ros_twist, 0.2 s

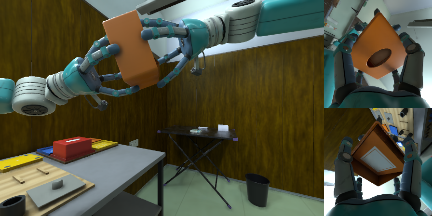R 452 25 367, 1 95 -32, -100 1 0, 126, tips 0 -73 123, 73 0 123, 0 73 123, -73 0 123. L 452 87 344, 0 -93 36, 100 0 -1, 115, tips 0 64 124, 62 0 125, 0 -64 124, -62 0 125. Base. Head 0 0. Camera 168 0 243, 100 0 0, 0 -100 0

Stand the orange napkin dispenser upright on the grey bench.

right_twist: {linear: {x: 0.002, y: 0.022, z: -0.008}, angular: {x: 0.01, y: -0.01, z: -0.01}}
right_gripper: {position: 0.126}
right_thumb: {thumb_x: 0.000, thumb_y: 0.000, thumb_z: 0.000}
right_index: {index_x: 0.000, index_y: 0.000, index_z: 0.000}
right_middle: {middle_x: 0.000, middle_y: 0.000, middle_z: 0.000}
right_ring: {ring_x: 0.000, ring_y: 0.000, ring_z: 0.000}
left_twist: {linear: {x: 0.000, y: 0.000, z: 0.000}, angular: {x: 0.00, y: 0.00, z: 0.00}}
left_gripper: {position: 0.100}
left_thumb: {thumb_x: 0.000, thumb_y: 0.000, thumb_z: 0.000}
left_index: {index_x: 0.000, index_y: 0.000, index_z: 0.000}
left_middle: {middle_x: 0.000, middle_y: 0.000, middle_z: 0.000}
left_ring: {ring_x: 0.000, ring_y: 0.000, ring_z: 0.000}
cmd_vel: {linear: {x: 0.000, y: 0.000}, angular: {z: 0.00}}
head: {pan: 0.00, tilt: 0.00}
